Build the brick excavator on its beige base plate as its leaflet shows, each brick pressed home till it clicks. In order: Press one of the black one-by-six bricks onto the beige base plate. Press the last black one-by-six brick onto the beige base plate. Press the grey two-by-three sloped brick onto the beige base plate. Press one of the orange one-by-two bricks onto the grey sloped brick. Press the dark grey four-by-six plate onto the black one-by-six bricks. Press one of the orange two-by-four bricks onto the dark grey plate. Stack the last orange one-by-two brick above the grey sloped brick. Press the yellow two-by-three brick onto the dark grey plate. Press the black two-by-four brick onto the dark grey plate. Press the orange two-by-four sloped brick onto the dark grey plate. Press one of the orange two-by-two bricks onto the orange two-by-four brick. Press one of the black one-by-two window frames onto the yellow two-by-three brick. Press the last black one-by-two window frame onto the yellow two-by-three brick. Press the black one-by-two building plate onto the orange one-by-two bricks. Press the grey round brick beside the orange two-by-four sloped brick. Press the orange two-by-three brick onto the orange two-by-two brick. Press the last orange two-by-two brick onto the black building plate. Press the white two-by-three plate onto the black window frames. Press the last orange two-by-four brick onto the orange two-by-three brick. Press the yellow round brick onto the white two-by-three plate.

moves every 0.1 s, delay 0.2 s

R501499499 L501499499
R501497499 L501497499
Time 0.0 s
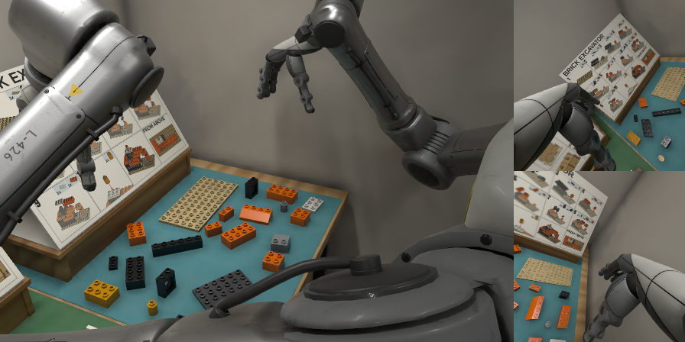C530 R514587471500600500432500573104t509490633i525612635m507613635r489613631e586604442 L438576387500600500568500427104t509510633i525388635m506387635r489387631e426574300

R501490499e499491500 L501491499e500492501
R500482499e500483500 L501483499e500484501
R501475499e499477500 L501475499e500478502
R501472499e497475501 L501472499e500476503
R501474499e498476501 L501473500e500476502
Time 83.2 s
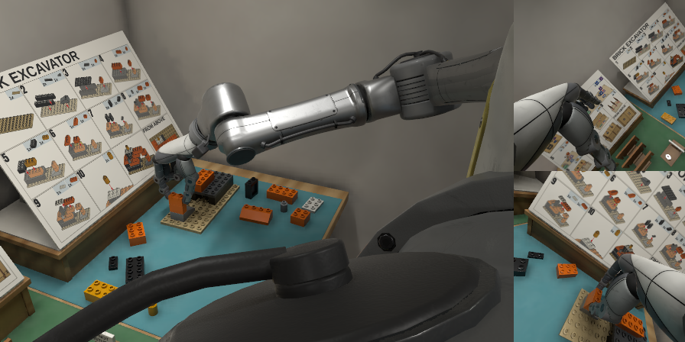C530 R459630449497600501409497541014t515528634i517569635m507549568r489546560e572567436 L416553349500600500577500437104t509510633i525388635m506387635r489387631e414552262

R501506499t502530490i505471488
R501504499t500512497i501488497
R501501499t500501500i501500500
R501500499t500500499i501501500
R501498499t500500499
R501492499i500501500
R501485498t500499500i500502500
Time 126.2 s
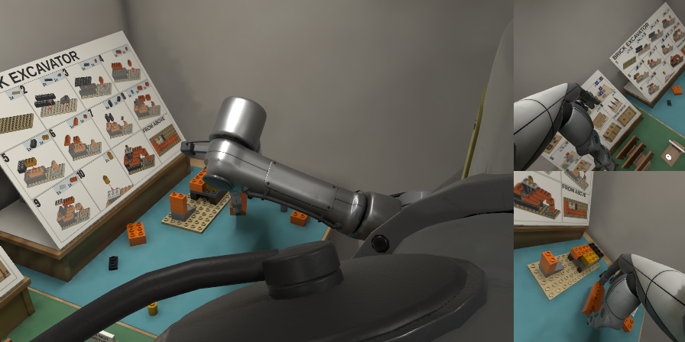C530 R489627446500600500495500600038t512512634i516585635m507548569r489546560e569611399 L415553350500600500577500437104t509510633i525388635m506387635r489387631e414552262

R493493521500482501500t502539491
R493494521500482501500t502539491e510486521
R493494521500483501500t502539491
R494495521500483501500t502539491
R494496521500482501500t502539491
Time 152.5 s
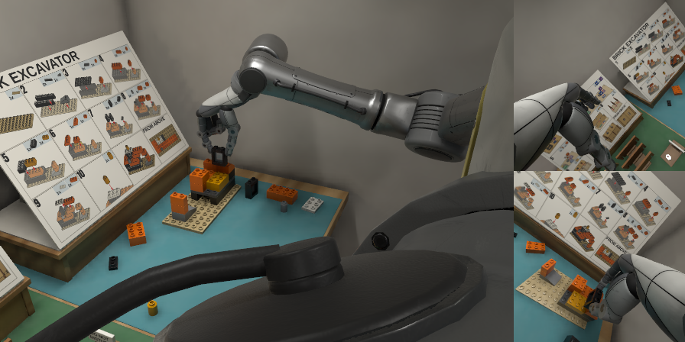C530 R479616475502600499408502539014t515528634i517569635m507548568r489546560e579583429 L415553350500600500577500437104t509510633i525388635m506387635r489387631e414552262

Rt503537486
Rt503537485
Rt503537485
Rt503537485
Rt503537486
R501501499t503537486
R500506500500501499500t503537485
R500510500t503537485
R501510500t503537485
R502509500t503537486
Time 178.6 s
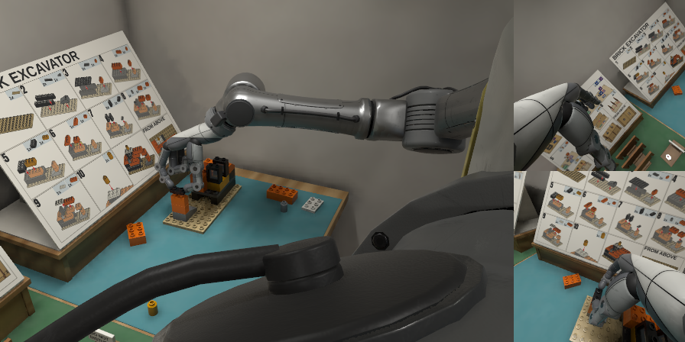C530 R461626449485593468409499541013t516531623i518571624m507549567r489547560e577581429 L415553350500600500577500437104t509510633i525388635m506387635r489387631e414552262

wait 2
R501500499
R501501499
R501502499499500501500
hold
R500501499500500500500
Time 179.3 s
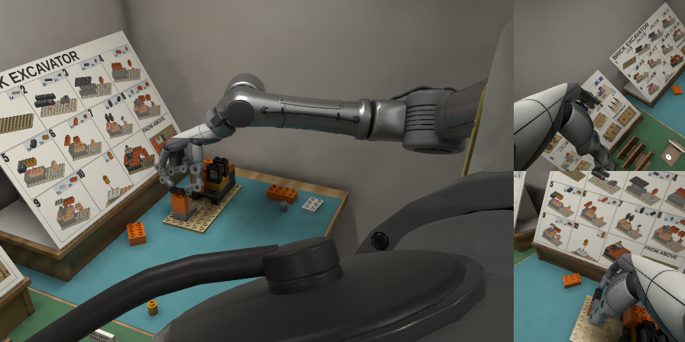C530 R461627449485593467409499541013t516531623i518571624m507549567r489547560e577582429 L415553350500600500577500437104t509510633i525388635m506387635r489387631e414552262

hold
R501500499
R502500499t501507498
hold
Rt501508497i501492497
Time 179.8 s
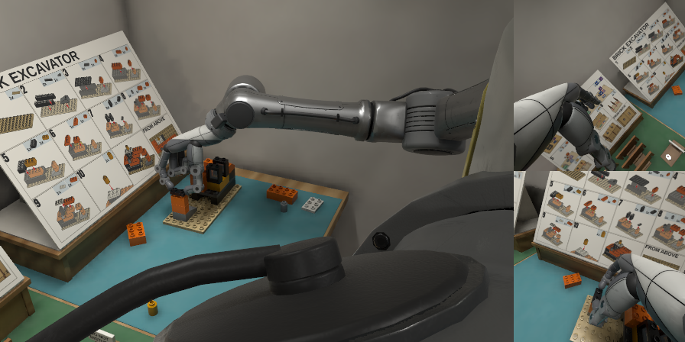C530 R461627449485593467409499541013t516531623i518571624m507549567r489547560e577582429 L415553350500600500577500437104t509510633i525388635m506387635r489387631e414552262

R501500499t501508497
R500501499t501508498
R500503499t501508498
R501505499t501509498i502491497
R501507499t501510497i502490496
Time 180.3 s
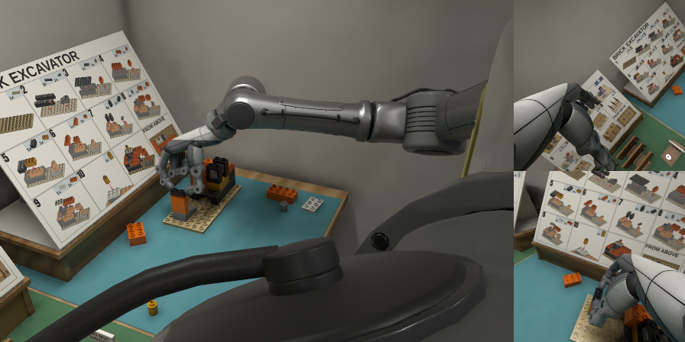C530 R461628449485593467409499541013t516531622i518571624m507549567r489547560e576582429 L416553350500600500577500437104t509510633i525388635m506387635r489387631e414552262

R501508499t501512497i502489496
Rt501513496i501488495
Rt502515496i502487495
Rt502515496
Rt502515496
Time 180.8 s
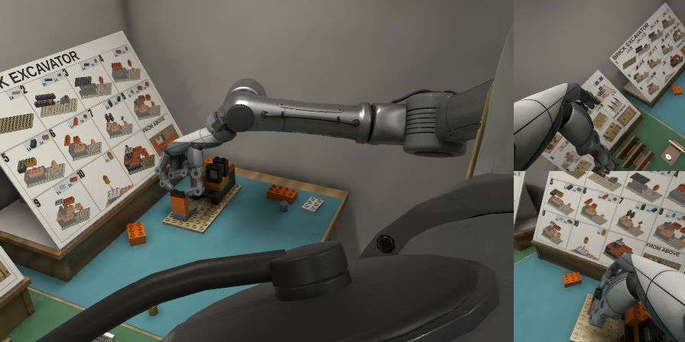C530 R461628449484593467409499541013t516530622i518571623m507549567r489547560e576582429 L416553349500600500577500437104t509510633i525388635m506387635r489387631e414552262

Rt501511497i501490497
R501503499t500504499i500496499
R501501499t500499500i499500500
R501499499i500501500
R502498499t500499500i500502500
Rt500498500i500502500
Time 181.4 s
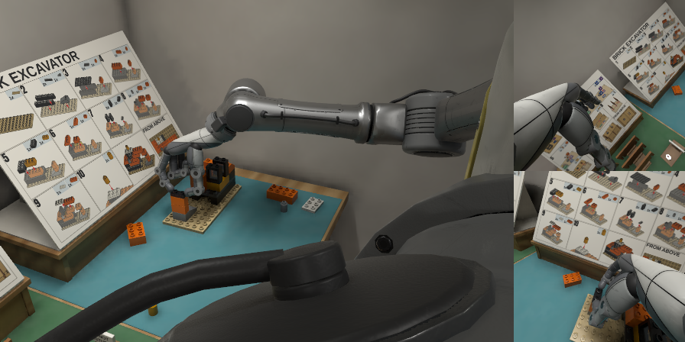C530 R461628449485593467409499541014t516529622i518571623m507549567r489547560e576582429 L415554350500600500577500437104t509510633i525388635m506387635r489387631e414552262

R501497499t499496500i499504500
R500492499t499495500i499505500m500499504r500499503
R500485499i499505500m500498507r500497506
R501480499m500499509r500497508
R501478499m500499507r500498507
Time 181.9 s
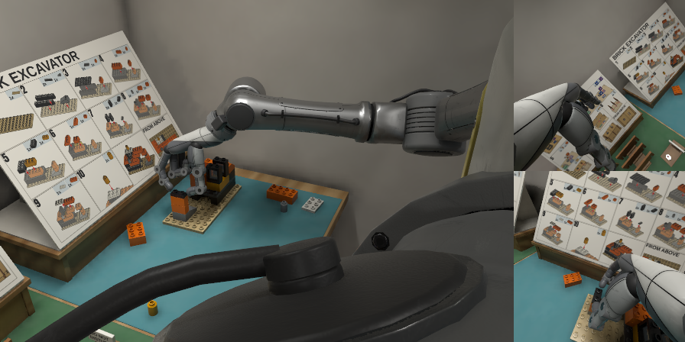C530 R461626449485593467409499541021t515525622i517576623m507548569r489546561e577581429 L415553350500600500577500437104t509510633i525388635m506387635r489387631e414552262

R501485500m500500505r500500505
Rm500500503r500500503
hold
R500499499m500500501
hold
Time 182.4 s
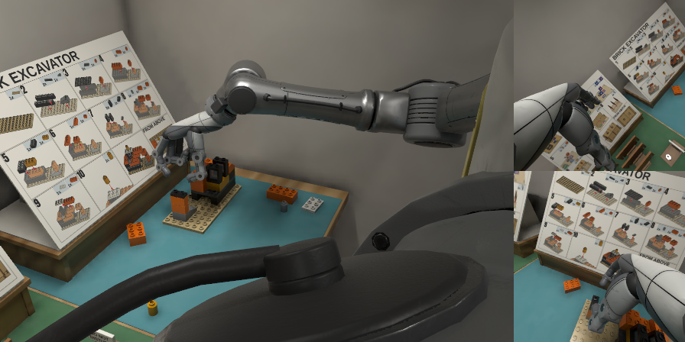C530 R461620449485593467409499541023t515524622i517578623m507547579r489543571e577579431 L415553350500600500577500437104t509510633i525388635m506387635r489387631e414552262

hold
Rt500499501i500501502
Rt499494506i499509508
Rt496482512i498521512
Rt494472510i499528508
Rt496475504i501523502
hold
Rt499494499
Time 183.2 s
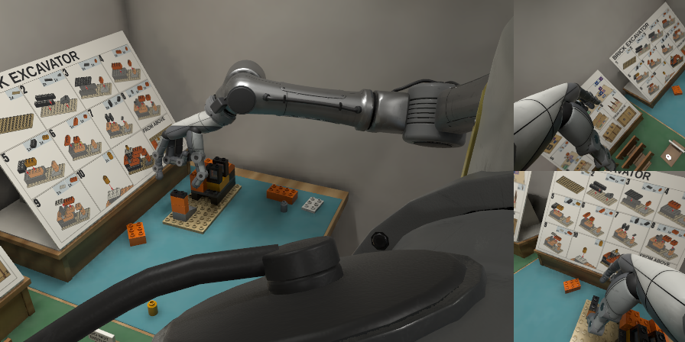C530 R461620449485593467409499541059t510501634i515605635m507547580r489543571e577579431 L415553350500600500577500437104t509510633i525388635m506387635r489387631e414552262

Rt499496499
Rt500498500
hold
hold
R504495500501499498500t501504501i500494502
R508492500502499496500t501507501i500490502
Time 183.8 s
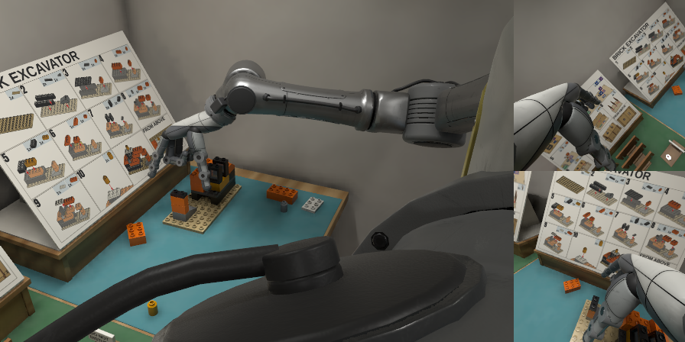C530 R461620449485593467409499541073t509490633i517612634m507547580r489543571e577579431 L415553350500600500577500437104t509510633i525388635m506387635r489387631e414552262

R518492502503499494500t502509501i500488501
R529495504503498491500t502510500i500489500
R539497506504498489500t502510500i500491500
R544499507504498489500t502509500i500491500
R546501508504498489500t502509500i500490500
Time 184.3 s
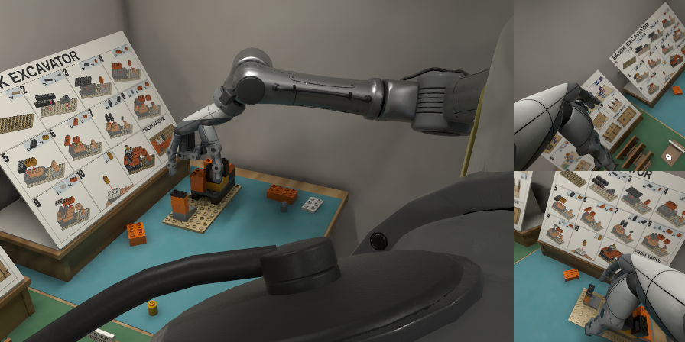C530 R473617451498596472408509539052t511504634i517596636m507547580r489543571e584573434 L415553350500600500577500437104t509510633i525388635m506387635r489387631e414552262

R546503508503497489500t502510500i500490500
R546506507503497488500t502510500i500490500
R545508507504498488500t502509500i500490500
R544513507504498489500t501508500i499494500
R541516506504497489500t501507500i499495500
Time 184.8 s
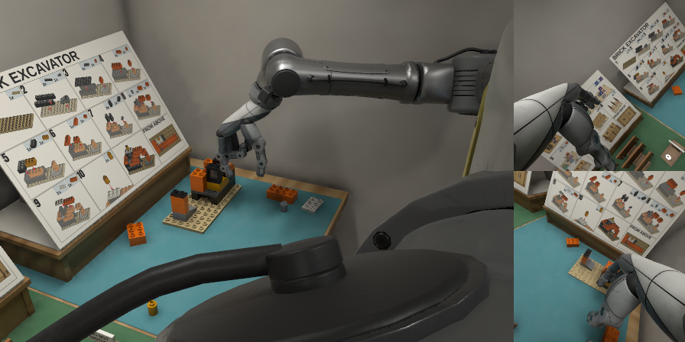C530 R498620456518596479410525536029t513518634i517580636m507547580r489543571e598566436 L416553350500600500577500437104t509510633i525388635m506387635r489387631e414552262

R533520505503498490500t499501500i500493499e510495500
R523521503503499492500t500512497i502482495m500500498r500500498
R512519501502499494500t500501500i500500499m500500501r500500501
R504515499t500501500i499506501r500500501
R500509499
